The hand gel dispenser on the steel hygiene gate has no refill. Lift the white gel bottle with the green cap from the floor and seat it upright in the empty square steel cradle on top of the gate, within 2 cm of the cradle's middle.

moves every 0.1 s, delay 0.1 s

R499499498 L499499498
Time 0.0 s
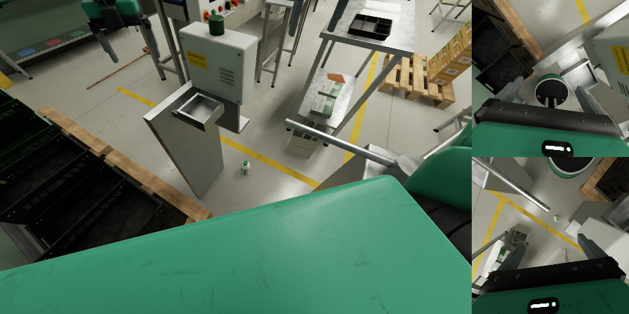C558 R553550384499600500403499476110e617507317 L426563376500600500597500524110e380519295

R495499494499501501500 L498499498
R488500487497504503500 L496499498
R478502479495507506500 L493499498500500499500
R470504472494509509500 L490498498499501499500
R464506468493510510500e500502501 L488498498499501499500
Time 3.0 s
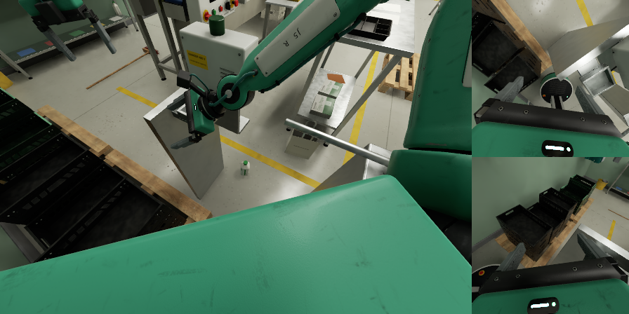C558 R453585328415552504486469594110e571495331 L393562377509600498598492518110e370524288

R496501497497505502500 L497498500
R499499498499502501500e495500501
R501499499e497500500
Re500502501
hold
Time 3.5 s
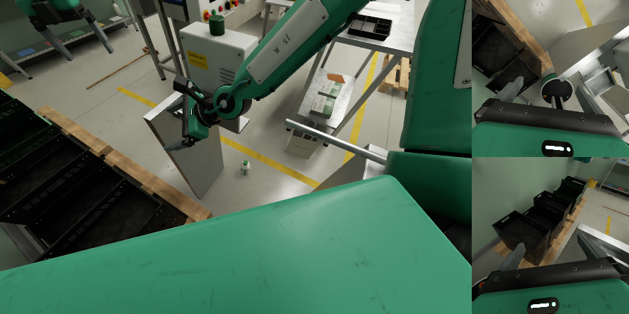C558 R451586327414550509494472596110e564493330 L392562377509600499598492518110e370525288

hold
R502499499
R502499498 L502498498
R502498498 L502497497
L502498498
R501499499
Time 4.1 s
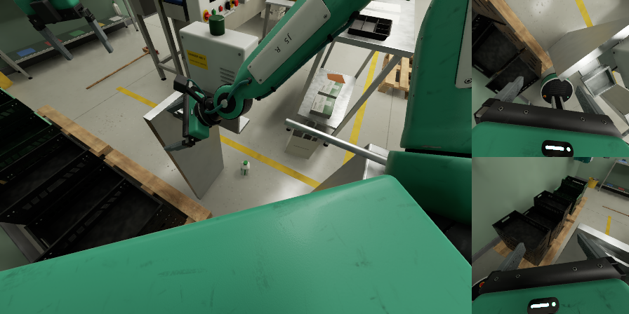C558 R452586327414550509494472596110e565492329 L392561377509600499598492518110e370524287

hold
hold
R501501499 L501501498
R501505499e501509503 L501505498e502505502
R501510499e501514502 L501509499e503511503
R501514499e502518501 L501513499e503516503
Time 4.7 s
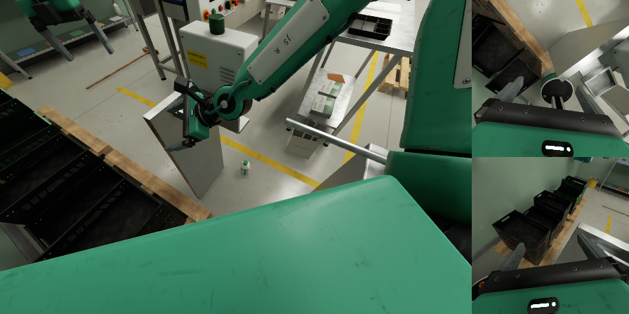C558 R452586327414550509494472596110e564492330 L392562377509600499598492518110e370524287

R501517499e502521501 L501517499e503519503
R501521499e501524502 L501521499e502523503
R501524499e500526504 L502524499e502525503
R501525499e499527505 L501525499e501525503
R501523499e500525504 L501522499e501523503
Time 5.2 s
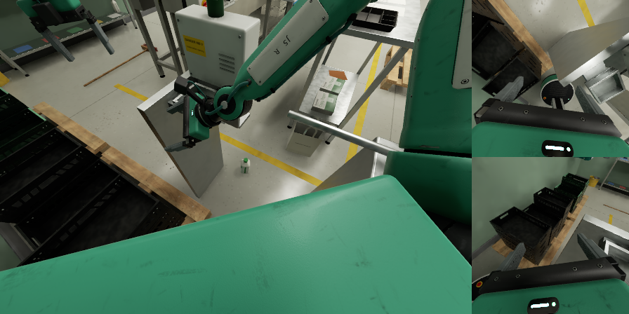C558 R452587327414550509494472596110e564492330 L392562377509600499598492518110e370523287

R501520499e501523502 L501519499e502521503
R501518499e501522501 L502518499e503521503
R501519499e501523502 L502519498e502522503
R501520499e501524503 L501520499e502522503
R501519499e501523502 L500519499e502521503
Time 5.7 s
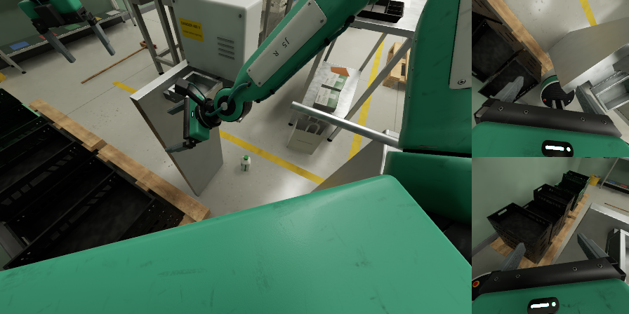C558 R452588327414550509494472596110e564493331 L392563377509600499598492518110e369524287

R501517499e501521501 L501517499e503520503
R501519499e501522502 L502519499e502521503
R501519499e501523502 L502519499e502521503
R501519500e501522501 L501518499e502521503
R501519500e501523502 L501519499e502521503
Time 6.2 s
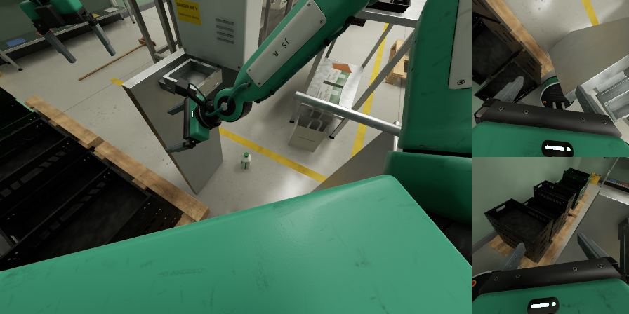C558 R452588327414550509494472596110e564493331 L392563377509600499598492518110e369524288

R501519499e501522502 L501518499e502520503
R501518499e501522501 L501518499e502520503
R501519499e501522501 L501518499e502521503
R501519499e501523502 L501519499e502522503
R501519499e501523502 L501519499e502521503
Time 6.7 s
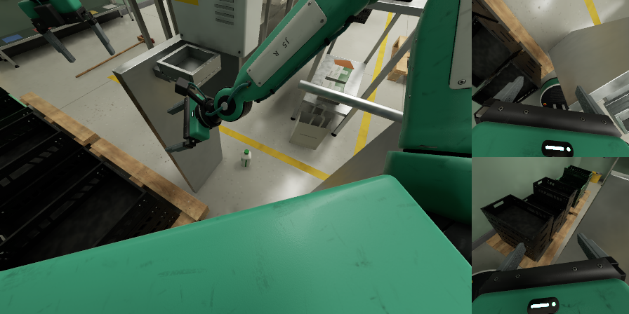C558 R452588328414550509494472596110e564493331 L392563377509600499598492518110e369524288

R501519499e501523502 L501519499e502521502
R501518499e501522501 L501518499e502521502
R501520499e500523502 L501519499e502522502
R501520499e500523502 L501519499e502522503
R501519499e501522502 L501519499e502521502
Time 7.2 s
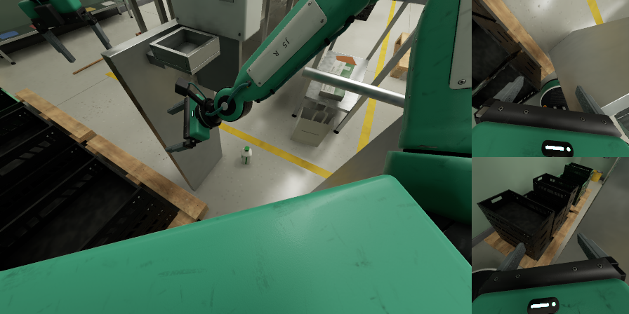C558 R452588327414550509494472596110e564493331 L392563377509600499598492518110e369524288

R501518499e501522502 L501518499e502521502
R501517499e501521502 L501517499e502520502
R501515499e501520501 L501515499e503518502
R500512500e503517498 L501511499e504517503
R501507500e502513499 L501507499e503512503
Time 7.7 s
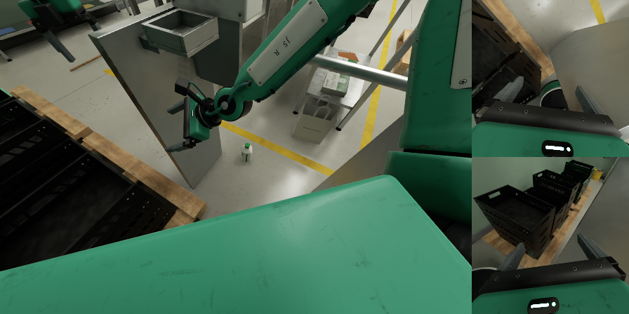C558 R452587327414550509494472596110e564492331 L392562377509600499598492518110e369524288

R501503499e501507501
Re500503503
hold
hold
hold
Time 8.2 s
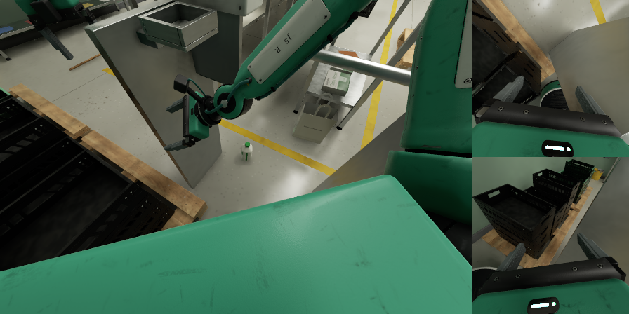C558 R452586327414550509494472596110e565493330 L392561377509600499598492518110e370524288

hold
R501501499 L501501499
R501504499e501508502 L501504499e502507502
R501509499e501513501 L501509499e502511502
R501513500e501517501 L501513499e502515502
R501517500e500520502 L501516499e502519502
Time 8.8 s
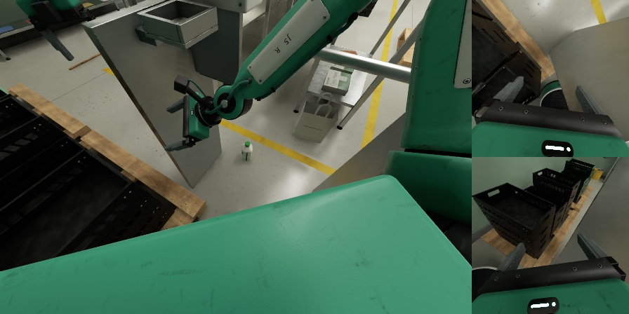C558 R452586327414550509494472596110e564493330 L392561377509600499598492518110e370524288

R500520499e500523503 L501520499e501522502
R500524499e498526504 L501524499e501523502
R501524499e499526504 L501524499e501523502
R501522499e500525503 L501522499e501523502
R501520499e500523502 L501519499e501522502
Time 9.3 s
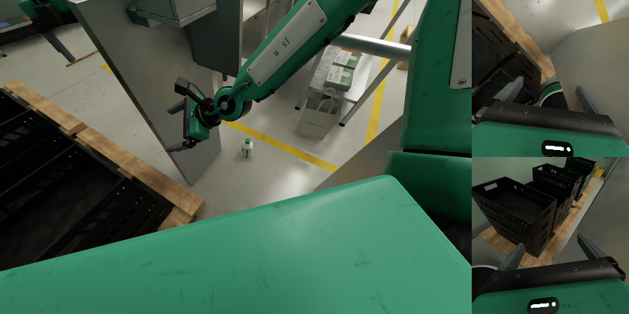C558 R452588327414550509494472596110e564494331 L392563377509600499598492518110e369525288

R501519500e500522502 L501519499e502521502
R501518500e501521501 L501518499e502521503
R501518499e501522501 L501518499e502522503
R500518499e501522501 L501518499e502521502
R500519499e500523502 L500519500e502521502
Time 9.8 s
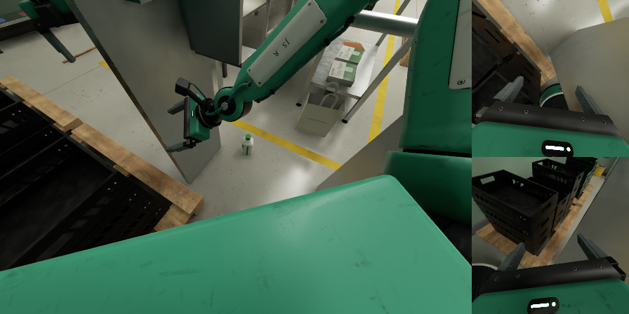C558 R452588328414550509494472596110e564494331 L392563377509600499598492518110e369525288

R501519499e500522502 L501519500e502521502
R501518500e501521501 L501518499e502520502
R501520500e500523502 L501519499e501521502
R501520499e500523502 L501519499e501521502
R501518499e501522501 L501518499e502521502
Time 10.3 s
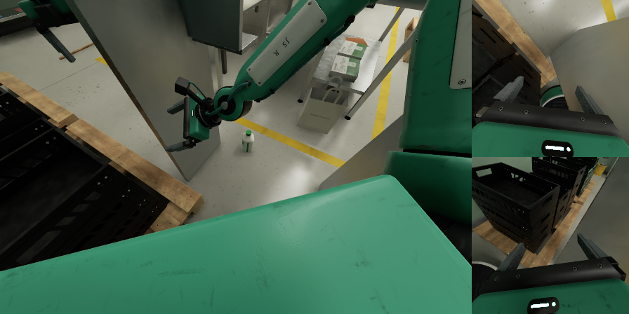C558 R452588328414550509494472596110e564494331 L392563377509600499598492518110e369525288

R500518499e501522501 L500518499e502521502
R500520499e500523502 L501520499e502522502
R501521500e500524502 L501521500e501523502
R501520500e500523502 L501520500e501522502
R501518499e501521501 L501517499e502520502
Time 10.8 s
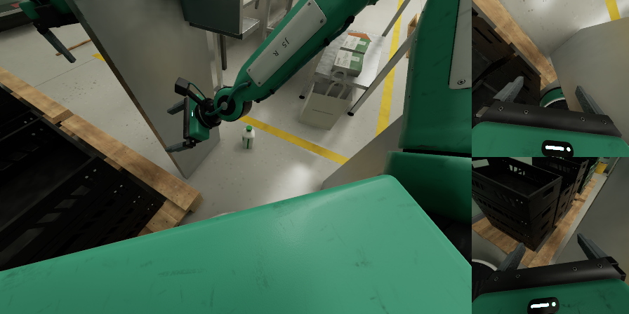C558 R452588328414550509494472596110e564494331 L392563377509600499598492518110e369525288

R500519499e500522501 L501518499e502521502
R500520500e500523501 L500519499e501522502
R501521500e500523502 L500521499e501522502
R501519499e501522502 L501519499e501521502
R501518499e501521502 L501518499e501520502
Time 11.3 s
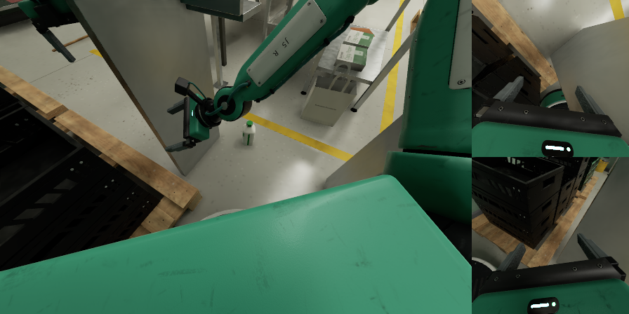C558 R452588328414550509494472596110e564494331 L392563377509600499598492518110e369525288

R501518499e501521501 L501517499e502520502
R500516500e502520500 L500516500e502520502
R500512500e503518498 L501512500e503518503
R501509499e502513499 L501508499e503513502
R501505499e501508501 L501504499e502507502
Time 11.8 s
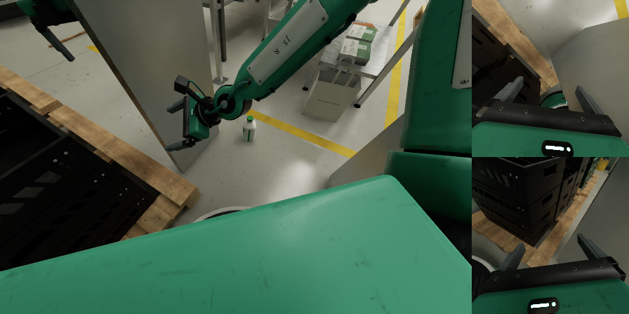C558 R451586328414550509494472596110e564493330 L392562378509600499598491518110e370524288

Re500504502
hold
hold
R500505506499503501500
R501510514498507503500
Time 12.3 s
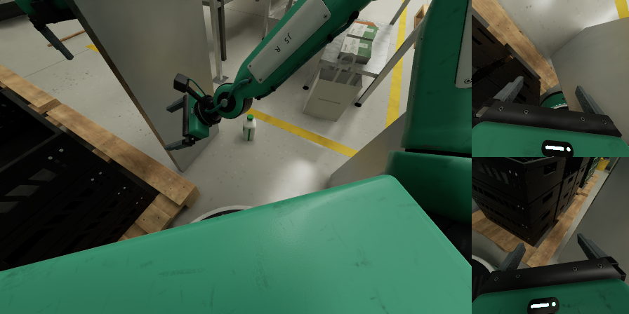C558 R451586328414549509494472596110e565493330 L392561378509600499598492518110e370524288

R503516522497511504500
R506520527497515504500
R509523530497516504500e497523516
R512523530497516503500e509533520
R515525530497517503500e519544523
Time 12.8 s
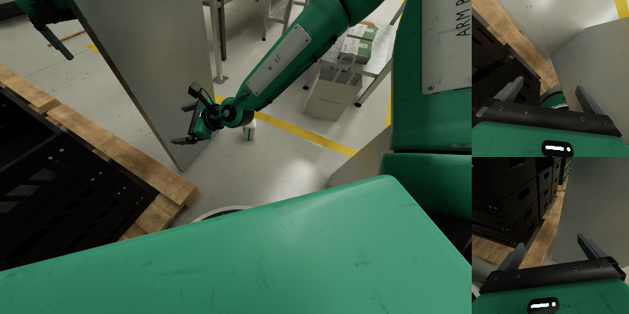C558 R455597342415545527520479596110e562501336 L392561378509600499598491518110e370524288

R518525529497517503500e525551522
R521527530497517503500e530556520
R522527531498516503500e532560515
R524528531498516503500e534563510
R526529530498517502500e528557505
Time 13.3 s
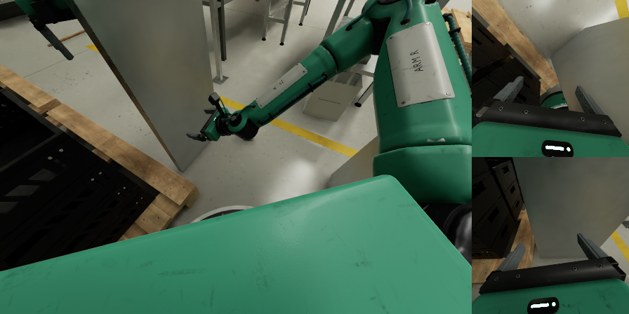C558 R465612359425543551550485586110e577528347 L392561377509600499598492518110e370524288

R528529529498517502500e519540502
R529530530498517502500e516540499
R529529530499517502500e518541497 L500499499e502502503
R530530529499517502500
R531529529498517502500
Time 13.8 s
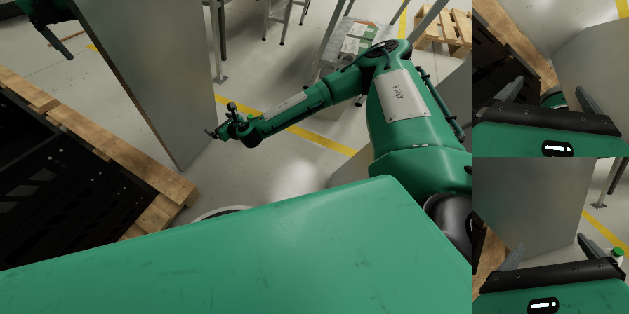C558 R481629375444543571575490565110e589554347 L392561377509600499598492518110e370524288

R531529528498517502500
R531530528499517502500
R531529528499517502500
R531528528498517501500e498519498
R531528528498517501500e495517499
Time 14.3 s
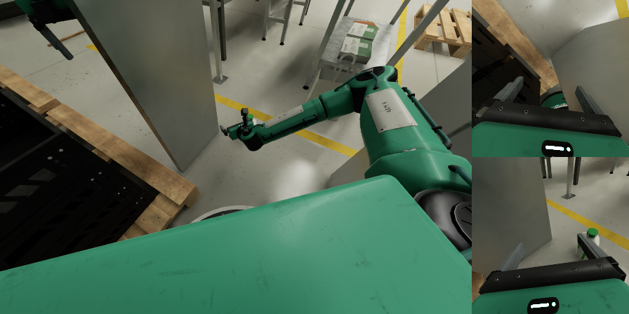C558 R499646391468544584592495538110e593568345 L392561377509600499598492518110e370524288

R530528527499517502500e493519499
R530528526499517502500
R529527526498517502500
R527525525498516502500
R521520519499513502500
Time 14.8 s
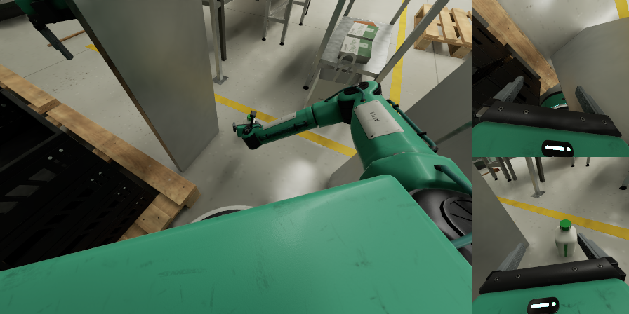C558 R515662406494546588600499507110e590577344 L392561377509600499598492518110e370524288

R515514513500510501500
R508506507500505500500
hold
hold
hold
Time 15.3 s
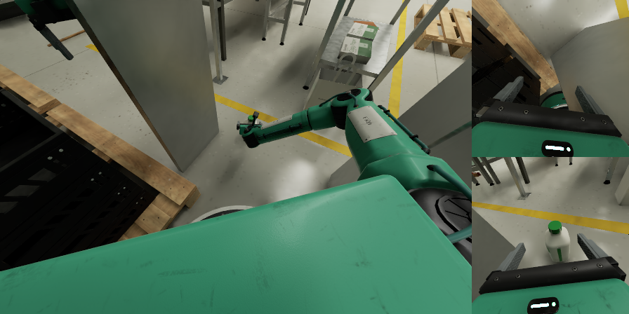C558 R521667411504547588600500496110e588583344 L392561377509600499598492518110e370524288

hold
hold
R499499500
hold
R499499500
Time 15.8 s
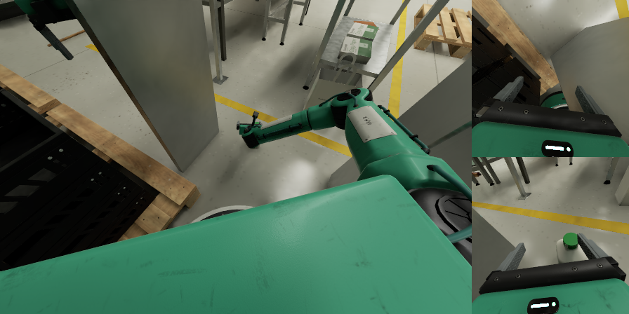C558 R520667411504547588600500496110e588582344 L392561377509600499598492518110e370524288

hold
hold
hold
R511500497500501500500
R522504495500502500500
R528516497500502500500
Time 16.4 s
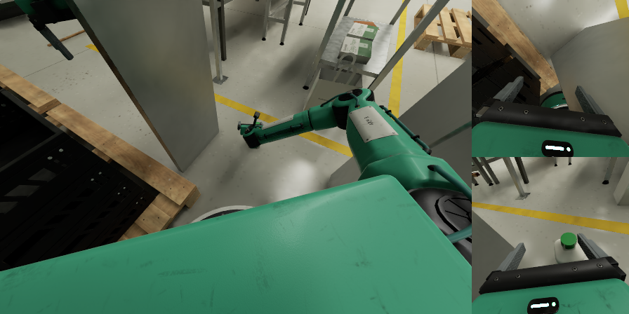C558 R524667411505547588600500494110e589582343 L392561377509600499598492518110e370524288

R526529500e505513494
R518540506500501500500e492522495
R507545513e480528496
R502546517e473530496
R501540518e473528495
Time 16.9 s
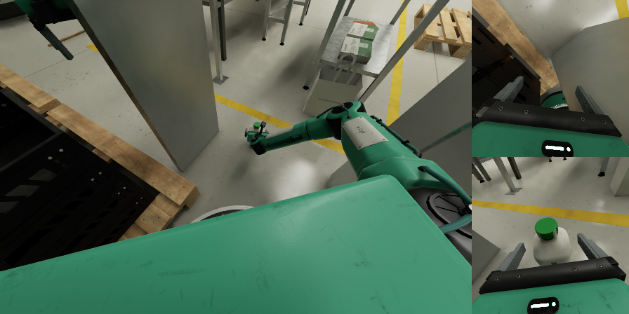C558 R533687414507547588600500493110e588591340 L392561377509600499598492518110e370524288

R501526516
R500512512
R500502506
hold
hold
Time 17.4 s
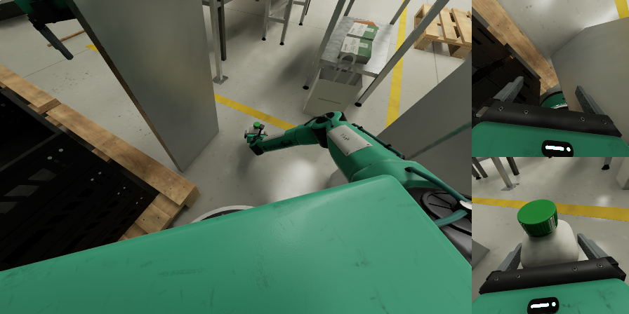C558 R533697420507547588600500493110e580600339 L392561377509600499598492518110e370524288

R500499500500500501460
R500499500500500501460
R500499500500500500460
R500499500500500500460
R500499500500500500490
R500499500500500500490
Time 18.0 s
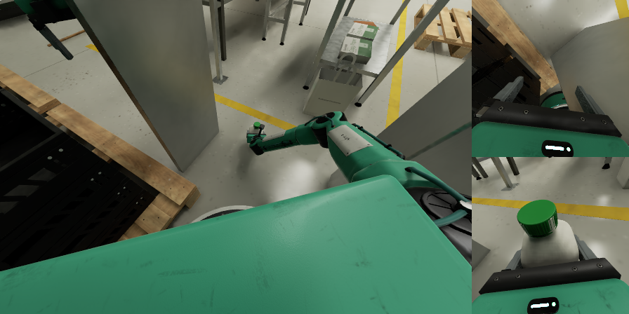C558 R533697421506547588600500493084e580600339 L392561377509600499598492518110e370524288

R500499500500500500490
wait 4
R500498500 L500498499
R500494500e498496500 L500494499e501496502
R500488500e498490500 L500489499e501491502
R500480501e498484500 L501484499e501486502
R500475501e499480500 L500480499e501482502
R500470500e502476501 L500475499e502479502
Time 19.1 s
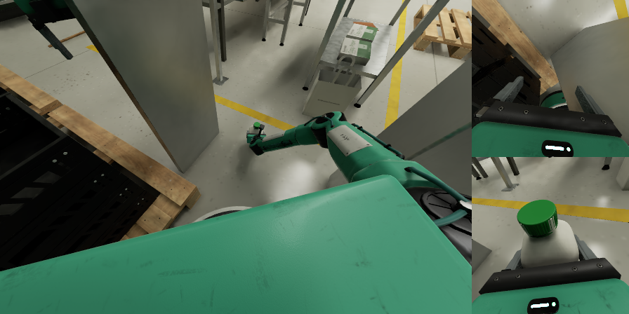C558 R533698420506547588600500493084e579600338 L392561377509600499598492518110e370524288

R500467499e504474502 L500472498e503478503
R500470500e502477501 L501475498e503480503
R500476500e499481500 L500479499e502482503
R500478499e499482500 L500480500e502482503
R500477499e499481500 L500480499e502482503
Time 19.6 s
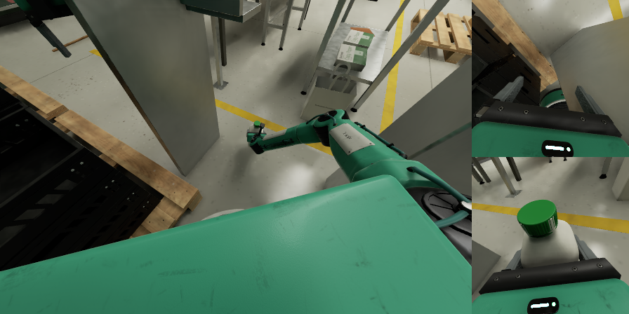C558 R533696420506547588600500493084e581599339 L392559377509600499598492518110e370523288

R500476499e499481500 L501479498e502482502
R500477499e499481500 L500480498e501482502
R500477499e499481500 L500479499e502482503
R500477499e499482500 L500480499e502482503
R500477499e499482499 L500480499e502482503
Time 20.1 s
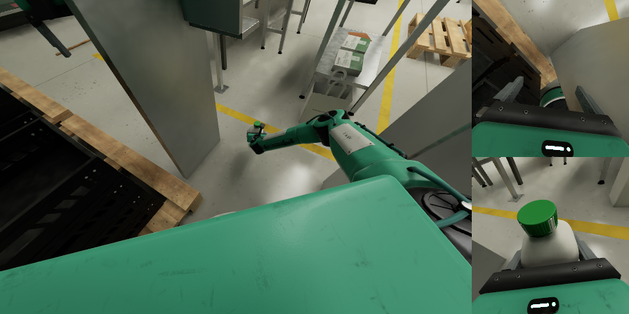C558 R534696420506547588600500493084e581599339 L392559377509600499598492518110e370523288

R500477499e498481500 L500479498e501482503
R500476499e498480500 L500478498e502481503
R500474500e499479500 L500477499e502480503
R500474499e500479500 L500476499e503479503
R500476499e499480500 L501479498e502481503
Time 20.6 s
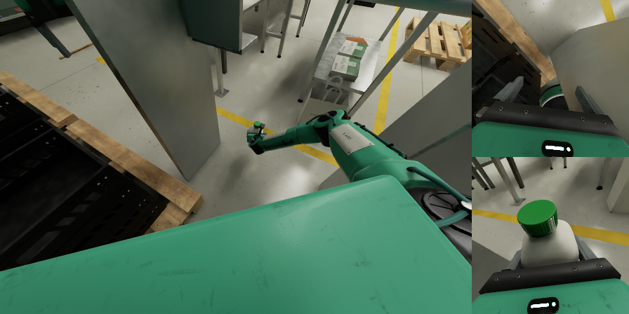C558 R534696420506547588600500493084e581599339 L392559377509600498598492518110e370523288

R500477499e498481500 L500481498e502482503
R500477499e498481500 L500480499e502482503
R500476499e499481500 L500478499e502481503
R500477499e498481500 L500479498e502482503
R500481499e496484499 L500483498e501484503
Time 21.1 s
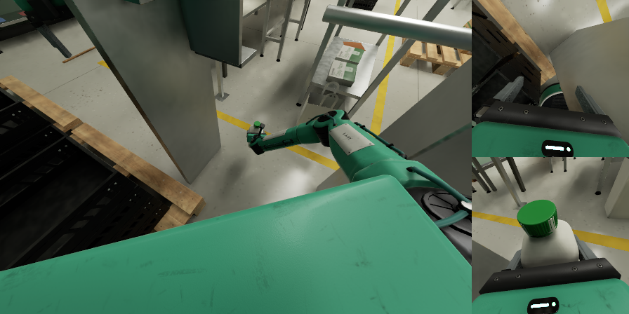C558 R534696420506547588600500493084e581599339 L392560377509600499598492518110e370523287

R499486499e495489499 L500489499e501488503
hold
R500495499 L500498498
hold
hold
